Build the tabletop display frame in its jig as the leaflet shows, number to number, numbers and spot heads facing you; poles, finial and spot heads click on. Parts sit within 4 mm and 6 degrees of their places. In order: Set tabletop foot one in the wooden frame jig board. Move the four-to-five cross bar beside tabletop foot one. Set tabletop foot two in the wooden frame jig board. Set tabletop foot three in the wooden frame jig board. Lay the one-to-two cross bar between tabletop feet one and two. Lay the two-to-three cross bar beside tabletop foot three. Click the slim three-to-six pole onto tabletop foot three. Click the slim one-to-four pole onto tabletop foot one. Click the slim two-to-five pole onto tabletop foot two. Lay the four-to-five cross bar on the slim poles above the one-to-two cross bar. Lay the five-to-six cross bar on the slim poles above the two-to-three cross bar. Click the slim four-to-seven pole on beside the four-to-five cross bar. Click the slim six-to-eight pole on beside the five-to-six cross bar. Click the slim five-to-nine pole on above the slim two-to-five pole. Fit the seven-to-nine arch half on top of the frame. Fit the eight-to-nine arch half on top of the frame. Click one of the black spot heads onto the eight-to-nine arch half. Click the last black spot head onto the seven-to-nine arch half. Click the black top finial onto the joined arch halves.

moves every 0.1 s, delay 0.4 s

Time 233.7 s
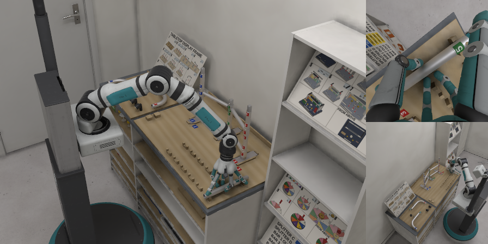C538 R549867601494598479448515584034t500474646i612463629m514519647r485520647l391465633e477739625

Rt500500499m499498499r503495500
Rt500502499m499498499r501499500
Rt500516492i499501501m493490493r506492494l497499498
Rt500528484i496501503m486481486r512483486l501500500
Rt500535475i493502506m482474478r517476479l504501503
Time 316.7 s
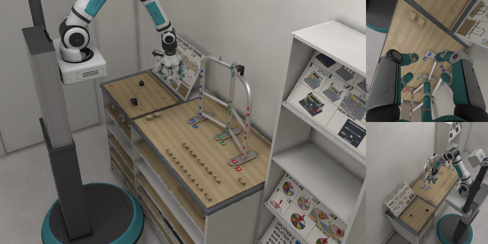C538 R486798730508599513598490515068t500458647i540487647m525534646r475534647l460487647e434647701

R454534529498493498500
R455533529498492497500
R455532530499490496500
R454532530499489496500
R454534530500489496500
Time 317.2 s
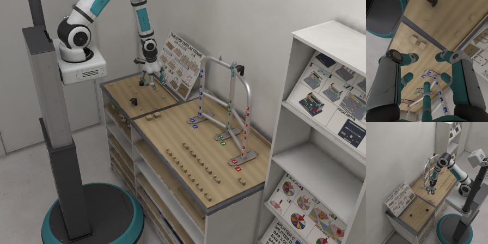C538 R460818745510599510596488523068t500458647i540487647m525534646r475534647l460487647e433657721

R456534528501489496500
R464532523502490497500
R473528518502492498500
R486522511501495499500
R496516504
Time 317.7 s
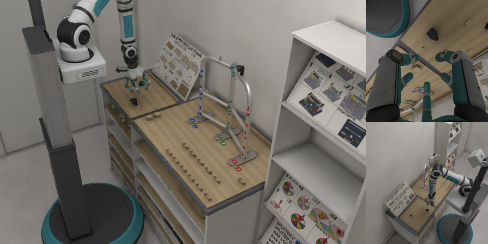C538 R433839762516598509589481542068t500458647i540487647m525534646r475534647l460487647e417677750

R501508501
R500502499
hold
hold
R502507499501500499500t500502500i498501500m499499500r501498500l501501500
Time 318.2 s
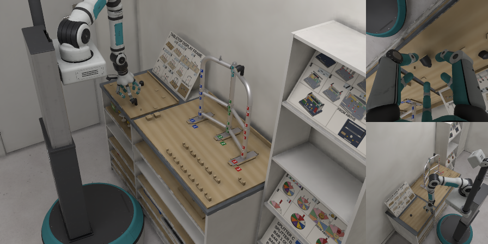C538 R424852769518598512583478551068t500458647i540487647m525534646r475534647l460487647e411689757

R505515499t500505500i495502500m497496500r503495500l505502500
R505517499
R504514500t500505500i495501500r504496500l505501500
R502512500t500505500i495501500m497496500r504496500l505501500
R501510500t500505500i495501500r504496500l505501500
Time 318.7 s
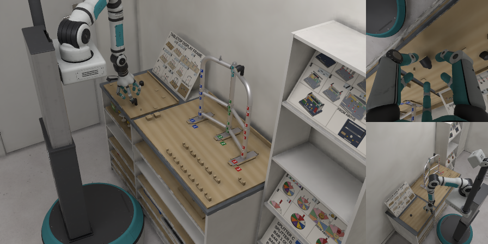C538 R424853769519597513583478551068t500458647i540487647m525534646r475534647l460487647e411690758

R501508500t500505500i495502500m498496500r503495500l505502500
R501506500t500505500i495502500m497496500r503495500l505502500
R500503499t500505500i495502500r503495500l505502500
R500501499t500505500i495502500m497497500r503495500l505502500
Rt500505500i495502500m497496500r504495500l505502500
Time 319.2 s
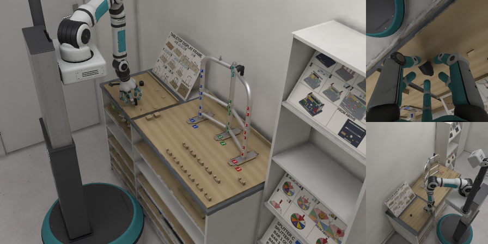C538 R426861770519597513583477550053t500466646i533489647m521529646r480528647l467489647e413698759

Rt500505500i495502500r504495500l505502500
Rt500505500i495502500m497496500r504495499l505501500
Rt500505500i495501500m497496500r504495499l505501500
Rt500499500i495501500m500499500r501499499l505501500
Ri499500500m500501500l505502500
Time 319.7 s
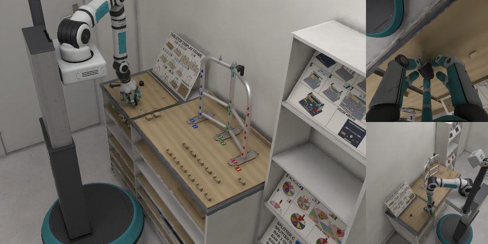C538 R426863770519597513583477550038t500473646i526492647m517524646r485521647l474492647e414700759

Rt500507497i491503496m494492496r506492496l508503496
Rt500521489i474508483m483478485r517477483l525508483
Rt500531481i461512469m476467471r524467469l537512469
Rt500524486i466509476m480475480r521472476l531509477
Ri467508477r521473476
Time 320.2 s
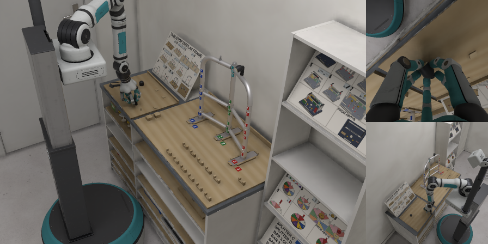C538 R426863770519597513583477550033t500475647i522493648m516522647r486518647l479493647e414700759

R499494499
R499488499
R500481499m480477481r522474476l530508478
R500475498
R500466498500499500500
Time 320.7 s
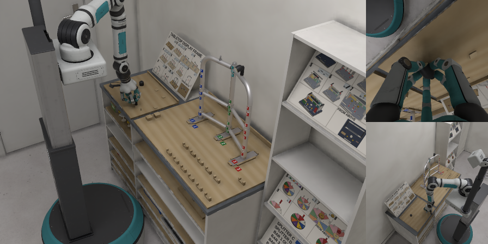C538 R426863770519597513583477550026t500479646i520495646m514518645r487516646l482495646e414700759

R502457498500498501500
R510448495500499503500t500524484i465507475m479476478r523472473l532508476
R519444489500500504500t500527482i462508471m476473475r525469469l535509472
R531448484500502504500t500530479i459509466m474470470r527467464l538510467
R538456481500503504500t500531478i458509464m473469468r528466462l540511465
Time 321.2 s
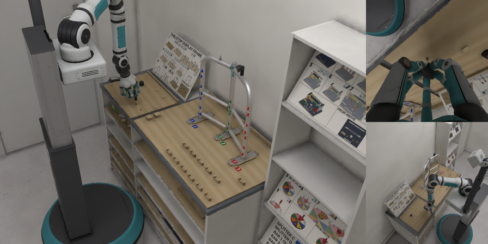C538 R426849770518597513583477552026t500479646i520495646m514518645r487516646l482495646e413684755

R530471484500503503500
R517485489
R510492493500501501500
R509492493
R510492492500501501500
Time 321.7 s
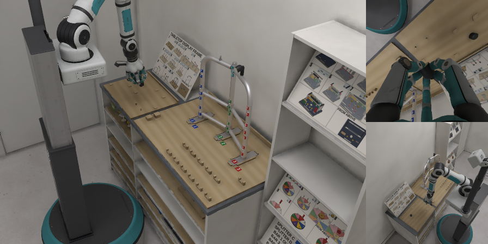C538 R441823764512598513585483550025t500480646i520495646m514517645r487515646l482495645e421661736

R511491491i458508464m473470468r529466461l539510465
R511491492500501500500
R510492492
R513489491500501501500r529467461l539510466
R528477486500501502500
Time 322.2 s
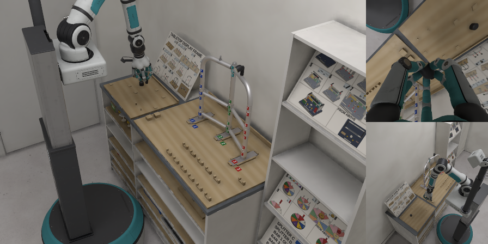C538 R447818761510599513586485548025t500480646i520495646m514517645r487515646l482495645e424658731

R542467479501500502500
R548462475501499502500
R547462475501498502500i457507465m472471469l539509467
R547461476500496501500
R547461477500495501500
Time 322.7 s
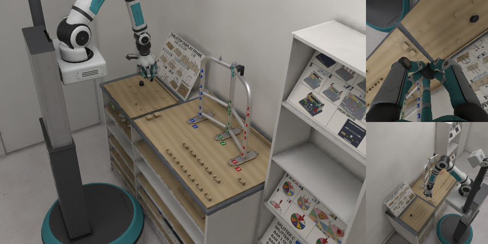C538 R458810757508599513587487547025t500480646i520495646m514517645r487515646l482495645e427651720

R548461477500495500500
R548462476500494500500
R548462476499493499500
R547462477499493499500
R547462477499494498500
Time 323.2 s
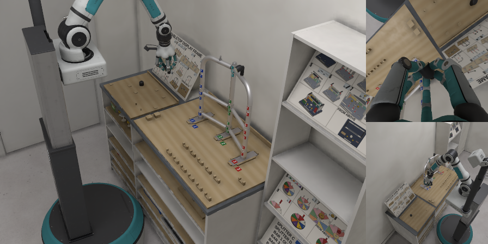C538 R484789745504599515585488552025t500480646i520495646m514517645r487515646l482495645e429644704

R547462476499494498500t500531477i457506464m471472468r530467460
R547461476498493497500
R547461477498494496500
R547462477498495495500
R546464477499496495500
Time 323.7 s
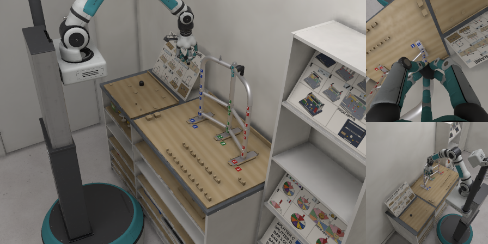C538 R510769733504599515577488562025t500480646i520495646m514517645r487515646l482495645e433644695

R540471479499497496500
R532480484499498496500
R519495490
R508506495i457505465m470472469r531467460
hold
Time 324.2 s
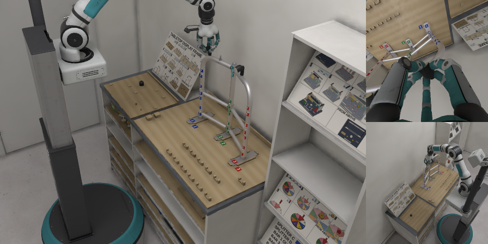C538 R536749721510599513570484570025t500480645i520495646m514517645r487515646l482495645e439648691

hold
hold
hold
hold
Rt499532477i457504465m470473469r531468459l539508468
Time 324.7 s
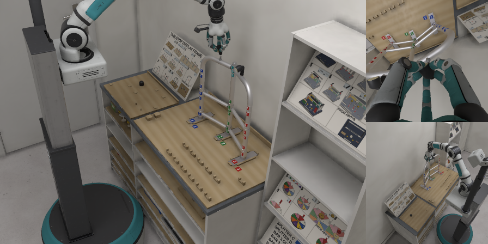C538 R544748718512599512568483571025t500480646i520495646m514517645r487515646l482495645e442651690

R500501499502499499500
R500503499504498499500
R500504499504498500500
R500505499
R500505499501499500500
R499505499
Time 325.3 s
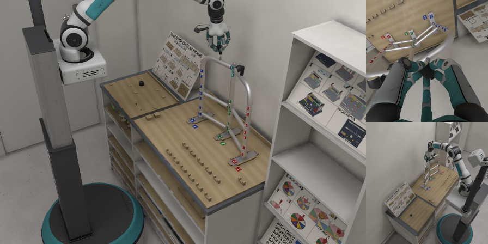C538 R544748718513598513568482571025t500480646i520495646m514517645r487515646l482494645e442651690

R499504499t499532476m469474469r532468459
R499504500
R499505500
R499506499
R499507499
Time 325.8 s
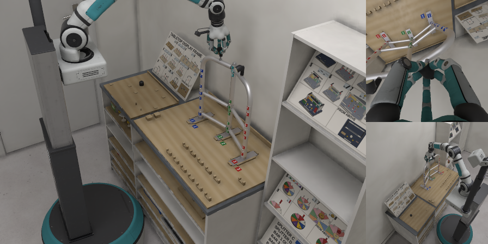C538 R544752718512598517566479572025t500480646i520494646m514517645r487515646l482494645e444652689

R499507499
R499507499t499532476i457503465m468474469r532468458l540507468
R499508499
R499510499
R499498499
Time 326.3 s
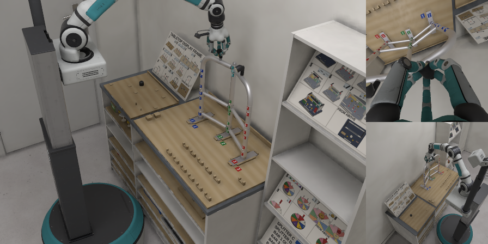C538 R544754718512598517566479572025t500480645i520495646m514517645r487515646l482494645e444653689

hold
hold
hold
Rt499532476i457502465m468475469r533469458
hold
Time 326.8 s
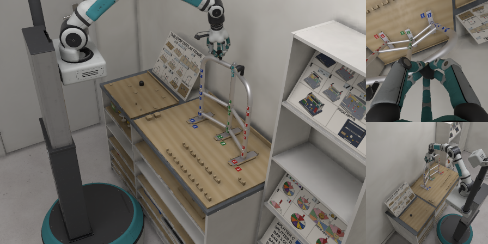C538 R544755718512598518566479572025t500480646i520494646m514517645r487515646l482494645e445653689

hold
hold
Rt500518490i474502485m481485487r519480483l523504487
R498499499t500499500i499500500m500499500r500499500l501500500
Ri501500500m500501500r500501500l499500500
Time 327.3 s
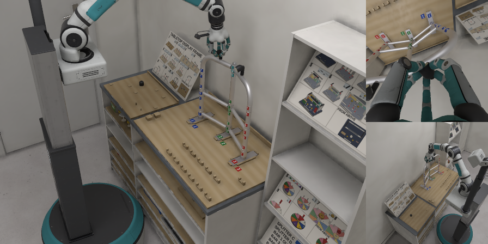C538 R544755718512598517566479572025t500480646i520494646m514517645r487515646l482494645e444653689

Rm501501500
R498497499t500501499i500500499r501500499l500500499
R498493498t500500499i500499499m500501499r500500499
R497486497t500496499i504498499m502504499r498504499l496498499
R495478497t500491500i509496500m505508500r495510499l490496500
R488472500500498500500t500486500i511495501m507510501r493512500l487496501
R480472505499496500500t500489501i510496501m506510501r494511501l488496501
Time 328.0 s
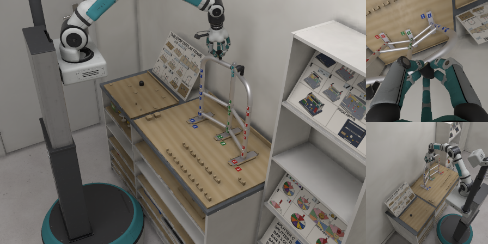C538 R544755718512598517566479572031t500477646i523494647m515519646r485517647l479494646e444653689

R471493519499494499500m503506501r496506501
R464518532499492499500i504499500m501502500
R462533538498490499500
R463536538498489499500
R464538536498488499500
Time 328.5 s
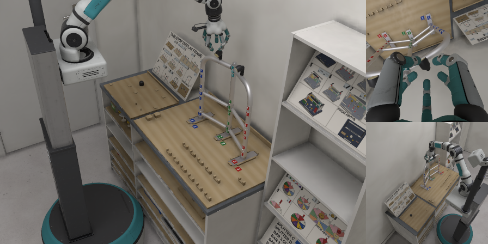C538 R539743718512598517564479574054t500464646i532490647m521528646r480527646l468490646e438647689

R464537536498487499500
R464537536498487499500
R464537536499487499500
R464537536499486498500
R464537536498485498500
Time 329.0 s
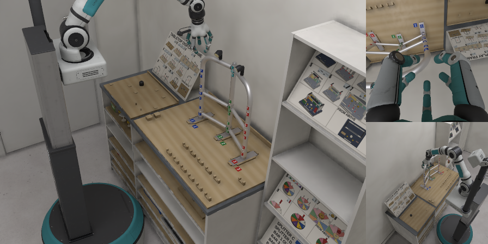C538 R520759737511598516549480585059t500462647i536489647m522530646r478530647l465489647e432644696

R464537536498485499500
R464537536498485499500
R464536536499485499500
R464536535499485499500
R465536535499485499500
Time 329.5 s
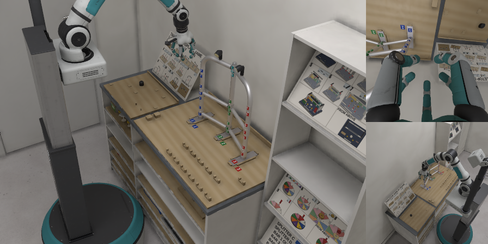C538 R501780757510598515525483595059t500462647i536489647m522530646r478530647l465488647e431648709

R465537536499485498500
R465537536499485498500
R464537536499486499500
R464536536499486499500
R464536536499486499500
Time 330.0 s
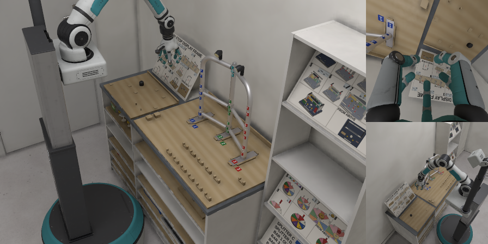C538 R481800777508599514497487599059t500462647i536489647m522530646r478530647l465488647e431658725

R464536536499487499500
R465536536499487499500
R465537535499488499500
R464537535500489499500
R464537536500489500500
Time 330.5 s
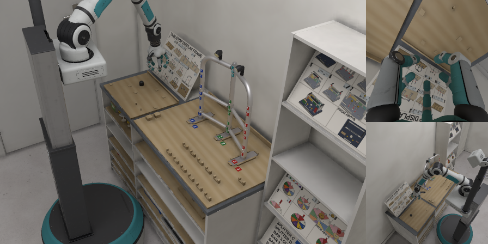C538 R462821797507599512470490595059t500462647i536489647m522530646r478530647l465488647e426673743

R466536535500490500500
R473533529500492499500
R480529521500495499500
R489522512501497500500
R496516505
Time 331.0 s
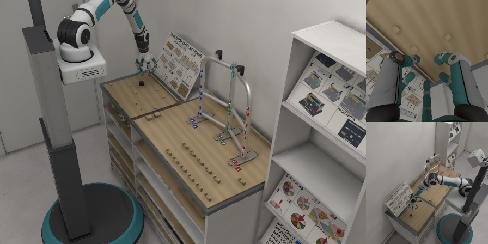C538 R441844819506599511448494585059t500462647i536489647m522530646r478530647l465488647e414700759

R500507501
hold
hold
hold
R500509499t500502500i498500500r501499500l501500500
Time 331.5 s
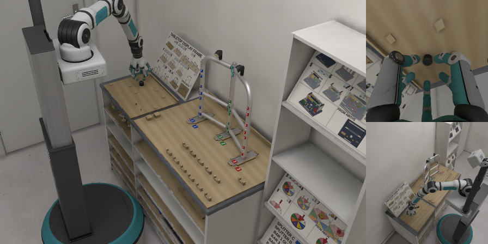C538 R433857827505599511442494581059t500462647i536489647m522530646r478530647l465488647e410713762

R500519499t500505500i495501500m498497501r503496500l505501500
R500522499499500500500
R500518501t500505500i495502500m498497500r503496500l505502500
R500513500t500505500i495502500m497496500r503496500l505502500
R500508500t500505500i495502500m497495500r503496500l505502500
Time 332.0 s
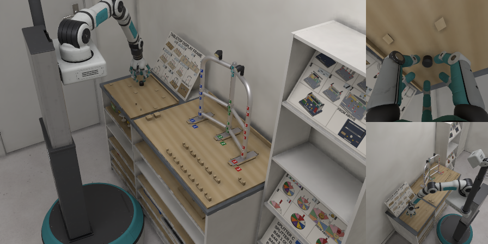C538 R433860827505599511442494581058t500463647i535489647m522530646r478530647l465488647e410715762

R500503500t500505500i495502500m497496500r503496500l505502500
Rt500505500i495502500m497496500r503496500l505502500
Rt500505500i495501500m496496500r503496500l505502500
Rt500505500i495501500m497496500r503496500l505502500
Rt500505500i495501500m497495500r503496500l505502500
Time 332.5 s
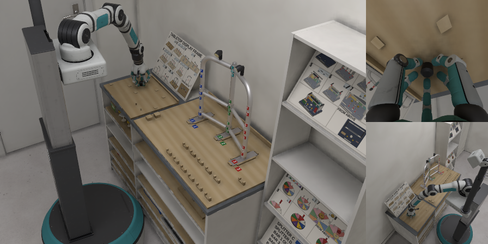C538 R434868828505599511442495581043t500471647i528491647m518525647r483524647l472491647e410726761

Rt500505500i495502500m497495500r503496500l505502500
Rt500505500i495502500m497495500r503496500l505501500
Rt500500499i499501500m496495500r501499500l501500500
Rt500512493i483506490m489485490r511485490l517505490
Rt500524484i467510475m480473475r520472475l533510475
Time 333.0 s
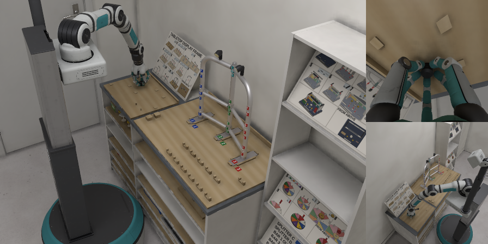C538 R433869828505599511442494581029t500479647i521493647m514519647r487518647l479493647e409726761

Rt500533476i458513462m474465461r526464461l542514461
Rt500531477i460513463m475467463r525466463l541514462
Ri461513465m476468466r525466465
R500493498l541513463
R500487497i462513466
